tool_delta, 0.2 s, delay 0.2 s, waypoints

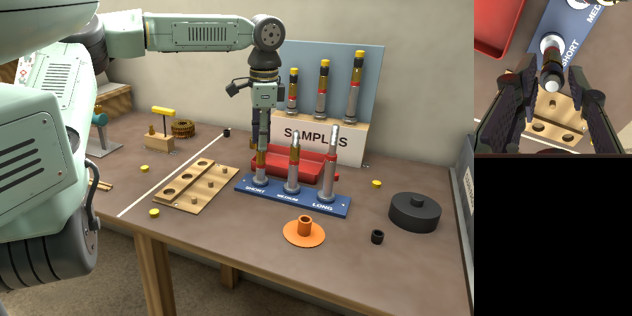R 58 339 738, 0 100 0, 3 0 -100, 32. Base. Camera 1236, 0 47 88, 100 1 0

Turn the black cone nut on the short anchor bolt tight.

R500499500500500571468 B500499500
